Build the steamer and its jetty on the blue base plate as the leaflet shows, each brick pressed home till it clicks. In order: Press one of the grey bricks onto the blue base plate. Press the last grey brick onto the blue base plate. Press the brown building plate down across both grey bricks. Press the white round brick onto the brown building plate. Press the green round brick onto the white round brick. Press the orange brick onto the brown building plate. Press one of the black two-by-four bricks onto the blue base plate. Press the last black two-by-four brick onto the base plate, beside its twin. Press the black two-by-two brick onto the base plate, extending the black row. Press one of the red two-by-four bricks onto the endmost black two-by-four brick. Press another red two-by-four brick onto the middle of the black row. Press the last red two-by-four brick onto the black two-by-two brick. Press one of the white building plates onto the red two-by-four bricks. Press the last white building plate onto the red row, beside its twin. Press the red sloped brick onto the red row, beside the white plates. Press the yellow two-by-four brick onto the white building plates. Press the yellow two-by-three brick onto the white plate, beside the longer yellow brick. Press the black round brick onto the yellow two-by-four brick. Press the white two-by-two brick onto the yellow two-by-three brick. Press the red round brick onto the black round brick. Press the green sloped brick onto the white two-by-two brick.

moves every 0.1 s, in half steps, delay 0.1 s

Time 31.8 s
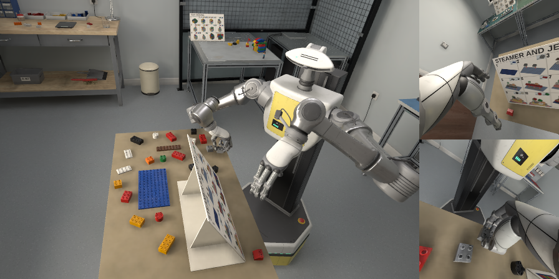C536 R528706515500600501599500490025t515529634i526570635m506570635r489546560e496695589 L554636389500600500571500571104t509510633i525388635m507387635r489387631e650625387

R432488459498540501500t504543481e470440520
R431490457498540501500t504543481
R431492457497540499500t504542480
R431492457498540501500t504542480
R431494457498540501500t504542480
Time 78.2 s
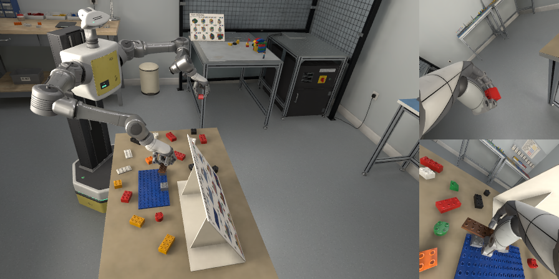C536 R464701471500600500600500500013t517531622i518572623m507548570r489546561e354628478 L503693633500600500400500499025t515471634i525429635m507429635r489453560e464643722

R500514461500468500500 Lt497460482
R500520478500476500500 Lt497460482
R499516491500486500500 Lt497460482
Lt497460482
Lt497460482
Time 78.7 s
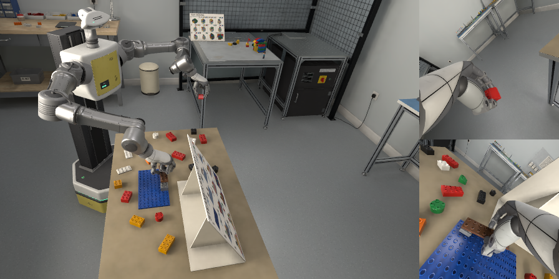C536 R465704463500600500598500521013t517531622i518572623m507548570r489546561e358633478 L503693633500600500400500499025t515471634i525429635m507429635r489453560e464643722

Lt497460482
Lt497460482
Lt497460482
Lt497460482
R499496503 Lt497460482
Lt497460482
Lt497460482
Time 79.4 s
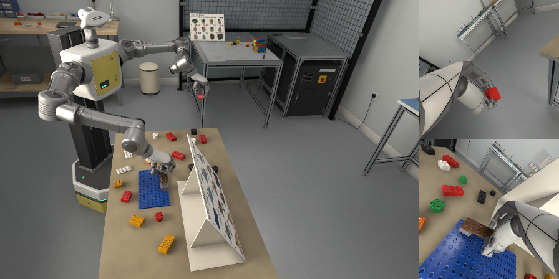C536 R465704463500600500598500521013t517531622i518572623m507548570r489546561e358633478 L503693633500600500400500499025t515471634i525429635m507429635r489453560e464643722

Lt497460482
Lt497460482
R498502501506500498500 Lt497460482
R498506497521502496500e517520501 Lt497460482
R497512495530504494500 Lt497460482
R498514497526504495500 Lt496460482
R497514499518502498500 Lt496460482
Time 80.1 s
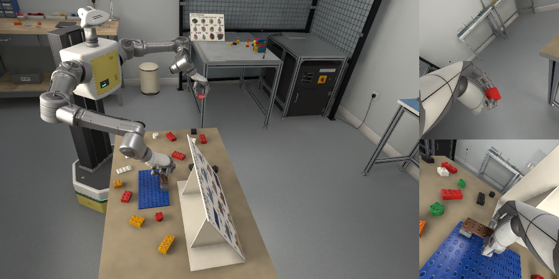C536 R465706463503599515598495519013t517531622i518572623m507548570r489546561e360638478 L503693633500600500400500499025t515471634i525429635m507429635r489453560e464643722

R500506500 Lt496460482
R498502501 Lt496460482
R498502501 Lt496460482
R498502501 Lt496460482
R498504501 Lt496460482
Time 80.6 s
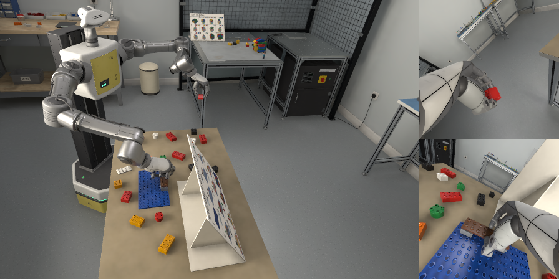C536 R465708462504598520598493518013t517531622i518572623m507548570r489546561e361640478 L503693633500600500400500499025t515471634i525429635m507429635r489453560e464643722

Lt496460482
Lt496460482
Lt496460482
Lt496460482
Lt496460482
Rt501509498i501490496m500500501r500500501 Lt496460482
Rt502516496i503483493 Lt496460482
R498504501t502521494i504478490m500500499 Lt496460482
R499510503t502521493r500501499 Lt496460482
R499518503t502521493i503478489 Lt496460482
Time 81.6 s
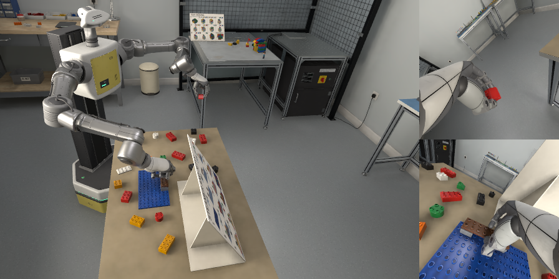C536 R465708462504598520598493518012t517532622i519573623m507548570r489546562e361640478 L503693633500600500400500499025t515471634i525429635m507429635r489453560e464643722

R498526504t502521493m500500499r500501498 Lt495460482
R498528504t502521493 Lt495460482
R497528502t502522493i503478491 Lt495460482
Rt502522493i503479491 Lt495460482
Rt502522493 Lt495460482
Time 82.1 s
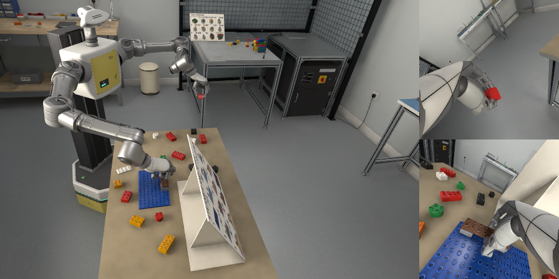C536 R465709462505598519598492518013t517531621i519572623m507548568r489547560e361641479 L503693634500600500400500499025t515471634i525429635m507429635r489453560e464643722

Rt502522493 Lt495460482
R497518502t502522493 Lt495460482
R497508502t502523493 Lt495460482
R497504502t502523492 Lt495460482
R497502502t502523492 Lt495460482
Rt502523492 Lt495460482
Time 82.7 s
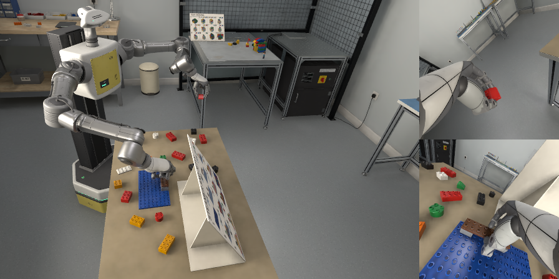C536 R465709463504598520598493519013t516531622i519572623m507548568r489547560e361641478 L503693633500600500400500499025t515471634i525429635m507429635r489453560e464643722

Rt502522492 Lt495460482
Rt502522492 Lt495460482
R498500501t502522492 Lt495460482
R498496501t502522492 Lt495460482
R498494501t502522491 Lt495460482
R501494502504502499500t502522491 Lt495460482
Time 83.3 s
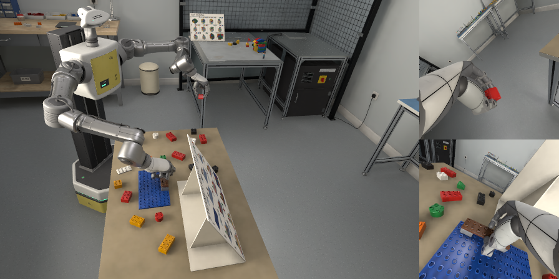C536 R465709462503598520598493519013t516531623i518572623m507548568r489547560e361641478 L503693633500600500400500499025t515471634i525429635m507429635r489453560e464643722

Rt502522491 Lt495460482
R499498503t502522491i504479490 Lt495460482
R499500503t502522491 Lt495460482
R499502503t502522492 Lt495460482
R498502501t502522492 Lt495460482
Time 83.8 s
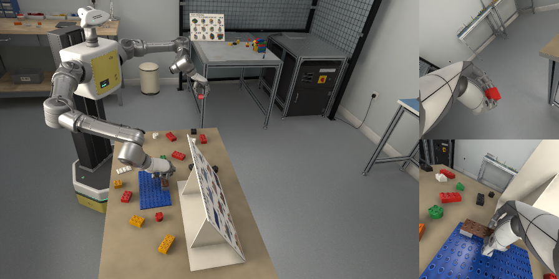C536 R465709462504598522598492518012t517531622i520572624m507548568r489547560e361641479 L503693633500600500400500499025t515471634i525429635m507429635r489453560e464643722

R497504502t502522492 Lt495460482
Rt502522492 Lt495460482
Rt502522492 Lt495460482
Rt502522492 Lt495460482
Rt502522492 Lt495460482
Rt502522492 Lt495460482
Rt502522492 Lt495460482
Rt502522492 Lt495460482
R498506501t502522492 Lt495460482
R498510501t503522492 Lt495460482
R498516501t503522492 Lt495460482
R498524501t503522492 Lt495460482
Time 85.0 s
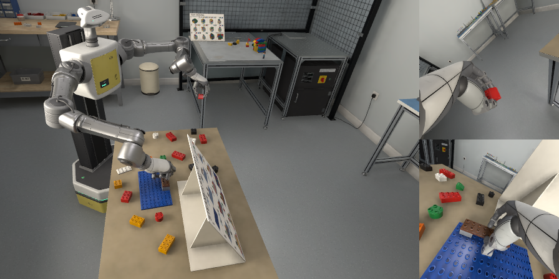C536 R465709462504598522598492517012t517532622i520572623m507548568r489547560e361642479 L503693634500600500400500499025t515471634i525429635m507429635r489453560e464643722

R498528501t503522492 Lt495460482
Rt502522492 Lt495460482
Rt502522492 Lt495460482
R498524501499500503500t502522492 Lt495460482
Rt502522493 Lt495460482
Rt502523493 Lt495460482
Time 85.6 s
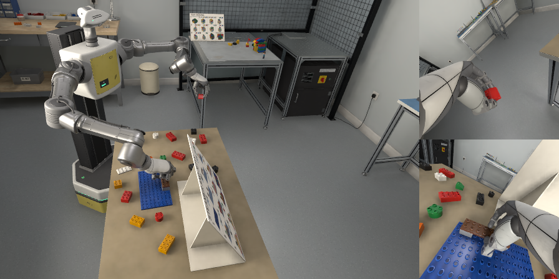C536 R466710462505598521598492517013t516530621i521571622m507548568r489547560e362642479 L503693634500600500400500499025t515471634i525429635m507429635r489453560e464643722

Rt502523493 Lt495460482
R496518501t501512497i500489496 Lt495460482
R496506501t500500499i500499500 Lt495460482
R497502502t500499500i500501500e506494501 Lt495460482
Rt500499500 Lt495460482
R496492501t500499500 Lt495460482
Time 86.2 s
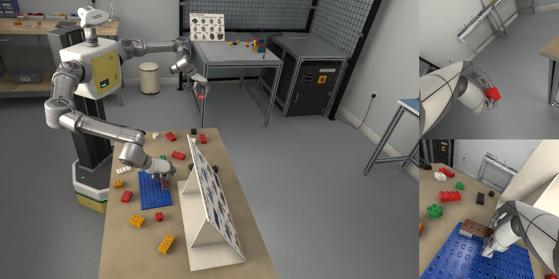C536 R466710462504598521598492517014t516529621i521571622m507548568r489547560e362641479 L504693633500600500400500499025t515471634i525429635m507429635r489453560e464643722

R497480502t500499500i500502500 Lt495460482
R498462501t499495500i500505500m500500501r500500501 Lt495460482
R498448504t499493501i498507501m500499506r500498505 Lt495460482
R497440502i497505501m500498508r500499505 Lt495460482
R498440501i497503501m500499508r500499506 Lt495460482
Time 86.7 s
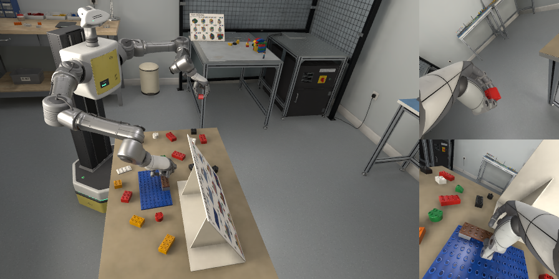C536 R465702462504598521598493517023t515524622i519578623m507547572r489546563e360637478 L503693633500600500400500499025t515471634i525429635m507429635r489453560e464643722

R498456501m500500506r500499505 Lt495460482
R499476503t500499500r500498505 Lt495460482i497523490
Lt495460482
Rm500500501r500499502 Lt495460482
Lt495459482i497522491m499519492
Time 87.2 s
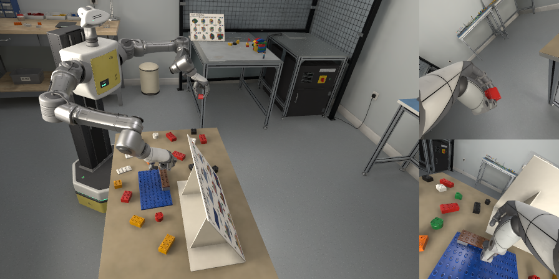C536 R465695462504598521598493517026t515521622i517580624m507547579r489544570e359634478 L503693633500600500400500499025t515471634i526430635m507430635r489453560e464643722

Rt500499501i500502501m500500501 Lt495459482
Rt499495506i500509507m499501512 Lt495459482
Rt496484512i503520512m498515537 Lt495459482
Rt495474510i506526509m499539550 Lt495459482
Rt496477504i506518504m501561539 Lt495459482
Ri506507500m502544518 Lt495459482
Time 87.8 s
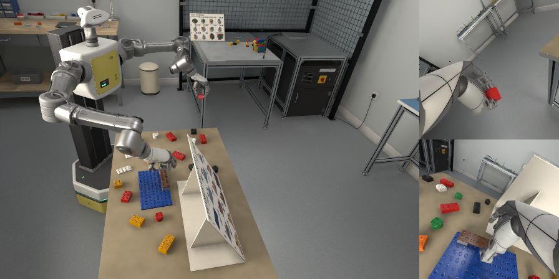C536 R465695462504598521598493517072t510500635i521606636m505572627r489543571e359635478 L503693633500600500400500499025t515471634i526430635m507430635r489453560e464643722

Rt499493498i503504499m501528502 Lt495459482
Rt499496499m500511499 Lt495459482
Lt495459482
Lt495459482
R497496507500498500500t501506501i500495501m500497500 Lt495459482
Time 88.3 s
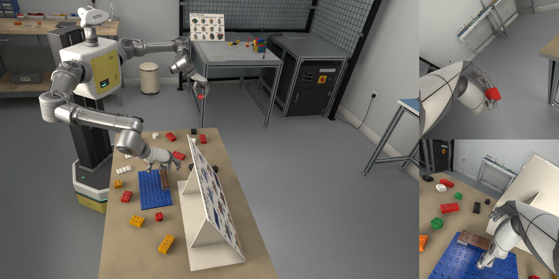C536 R465695462504598521598493517104t509489633i525612635m506612635r489543571e359635478 L503693633500600500400500499025t515471634i526430635m507430635r489453560e464643722

R492492524497492499500t501510501i500492501m500493500 Lt495459482
R486486548494484502500t502511501i500489501m500490501e494484499 Lt495459482
R479486572491474501500t502511500i500490500m500489500e489478498 Lt495459482
R476492590493468500500t502510500i500490500m500489500 Lt495459482
R472498603494466499500t502510500i500490500m500489500 Lt495459482
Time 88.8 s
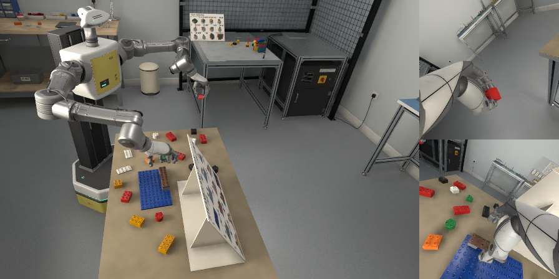C536 R462693475500599517594494534076t511505634i525597636m506598635r489543571e355630478 L503693633500600500400500499025t515471634i526430635m507430635r489453560e464643722

R470502607496464501500t502510500i500489500m500490500 Lt495459482
R469504608494464502500t502511500i500489500m500489500 Lt495459482
R470506609494464499500t502510500i500490500m500489500e503494501 Lt495459482
R469508612494462499500t500503500i500496500m500495500 Lt495459482
R468508610494462499500t500502500i500497500m500496500 Lt495459482
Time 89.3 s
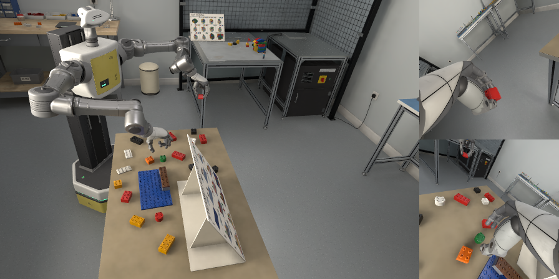C536 R454695502497599510579497562046t514520634i525582636m506582635r489543571e352628477 L503693633500600500400500499025t515471634i526430635m507430635r489453560e464643722

R468510610496462498500t500501500i500497500 Lt495459482
R470510609496464498500t501512498i500492498m500493498r500500498 Lt495459482
R470514607496464498500t500501500i501500500m500499500r500500501e528504505 Lt495459482
R472514603495466496500r500500501 Lt495459482
R474514590495470496500t499495501i500504501 Lt495459482
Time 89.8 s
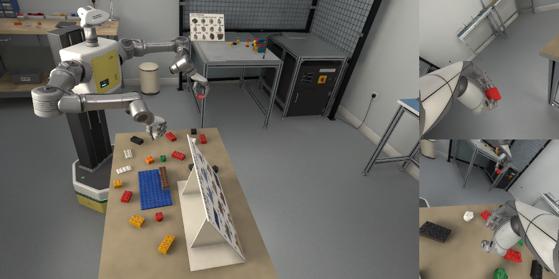C536 R447698529497600503555499583040t514523634i526579636m506579635r489543571e356629478 L503693633500600500400500499025t515471634i526430635m507430635r489453560e464643722

R475518577495472496500 Lt495459482
R482518560497478495500 Lt495459482
R487518542498484497500 Lt495459482
R491510523499490498500 Lt495459482
Lt495459482
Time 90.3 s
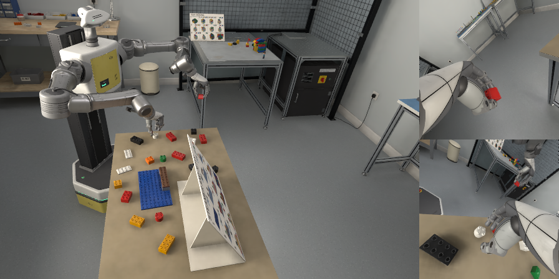C536 R443703543500600499540501592043t514521634i525580636m506580635r489543572e360631479 L503693633500600500400500499025t515471634i526430635m507430635r489453560e464643722

R498498501 Lt495459482
Lt495459482
R498500504 Lt495459482
R497508514 Lt495459482
R498516523 Lt495459482
R498520523 Lt495459482
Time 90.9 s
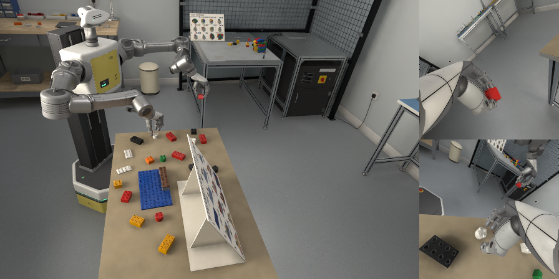C536 R443704544500600500539500592043t514521634i525580636m506580635r489543572e362633479 L503693633500600500400500499025t515471634i526430635m507430635r489453560e464643722

R498522516t500503500i500497500m500498500 Lt495459482
R497524507t501506500i500494500m500495500e508510502 Lt495459482
R498522501e506508501 Lt495459482
R498518501t501504500i500494500m500495500e506508501 Lt495459482
R498512501t501504500i500494500m500495500 Lt495459482
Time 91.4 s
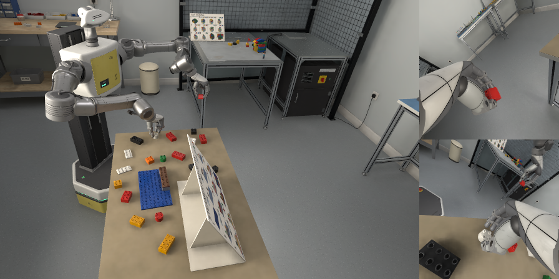C536 R443710547500600500539500592032t515526634i525575636m506575635r489543572e364635480 L503693633500600500400500499025t515471634i526430635m507430635r489453560e464643722

R498506501i500494500m500495500 Lt495459482
Rt501504500i500494500m500495500 Lt495459482
Rt500505499i500496499m500498499r500500499 Lt495459482
R498502501t501516496i499492497m500494497r500500497 Lt495459482
Rt502526491i498488495m500490495 Lt495459482
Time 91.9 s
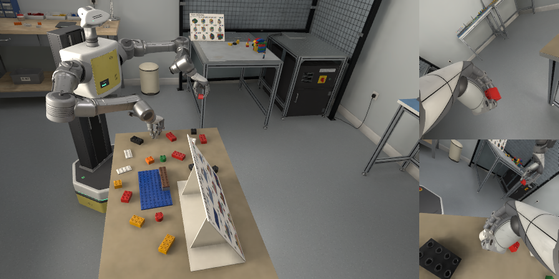C536 R443711547500600500539500592025t515529634i526569636m506571635r489543570e364635480 L503693634500600500400500499025t515471634i526430635m507430635r489453560e464643722

Rt503527491m500489496r500500497 Lt495459482
Rt503527491i498486496m500488496r500500497 Lt495459481m500519491
Rt502526492r500500497 Lt495459481
R497496499t502526492r500500497 Lt495459482
R499482498500504500500t502526491r500501497 Lt495459482i496521492m498517492
R502468489500510500500t502526491r500501497 Lt495459482
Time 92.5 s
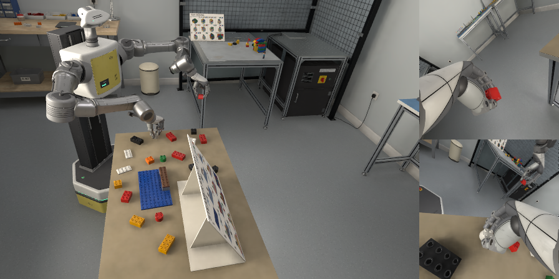C536 R443711547500600500539500592023t515530634i526569636m507571635r489543565e363635479 L503693633500600500400500499025t515471634i527431635m509430635r489453560e464643722

R510462464500520500500t502526491r500501497 Lt495459482
R515468437500532500500t502526491 Lt495459482
R520474422500538500500t502526491r500501498 Lt495459482
R521478416499540498500t503526491 Lt495459482
R521480413499540498500t503526491i497486495r500502499e473482496 Lt495459482m497518492
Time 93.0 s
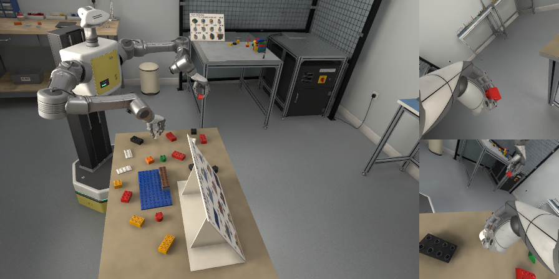C536 R446704534499600500560500580023t515530634i526569636m507571635r489545561e355630478 L503693633500600500400500499025t515471634i526430635m509429635r489453560e464643722

R521482413500540500500t503526491 Lt495459482
R523484412500540500500t503526491 Lt495459482
R523486415497540499500t503526491 Lt495459482
R521488413497540499500t503526491 Lt495459482
R521488413497540499500t503526491 Lt495459482
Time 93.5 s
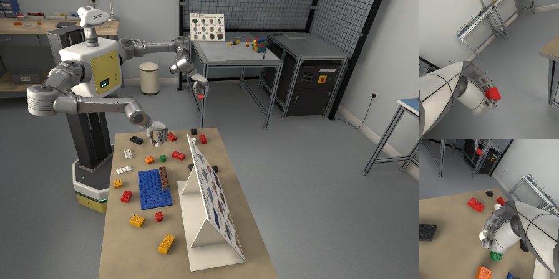C536 R453700511499600500584501554023t515530634i526569636m507571635r489547560e349627477 L503693633500600500400500499025t515471634i526430635m508430635r489453560e464643722

R521490413499540498500t503526491 Lt495459482
R523490412499542498500t503526491 Lt495459482
R523492412499542498500t503526491e508498502 Lt495459482
R521494416497540499500t503526491 Lt495459482
R520498422497536499500t503526491 Lt495459482
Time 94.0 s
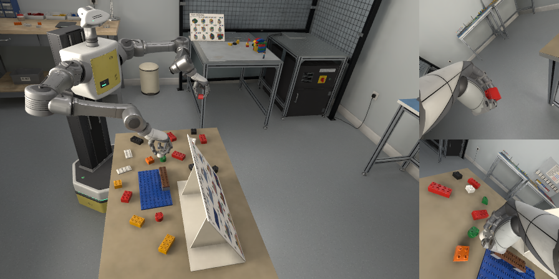C536 R459698488499600501598500520023t515530634i526569636m507571635r489547560e349627477 L503693633500600500400500499025t515471634i526430635m508430635r489453560e464643722

R518502433497532499500t503526491 Lt495459482
R512512453497524499500t503526491 Lt495459482
R507518474497516499500t503526491 Lt495459482
R502514492t503526491 Lt495459482
R500504500500502500500t503526491 Lt495459482
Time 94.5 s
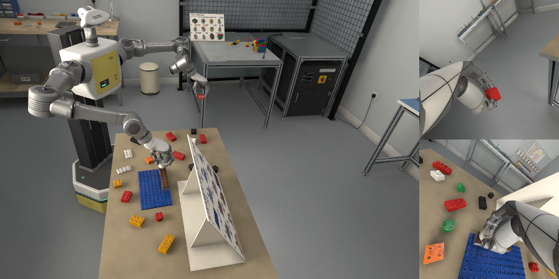C536 R462700475499600500600501498023t515530634i526569636m507571635r489547560e351629477 L503693633500600500400500499025t515471634i526430635m508430635r489453560e464643722

Rt503526491 Lt495459482m498519491
Rt503526491 Lt495459482
R499500503499500498500t503526491 Lt495459482
R498504504t503526491 Lt495459482
R498506504497500499500t503526491 Lt495459482
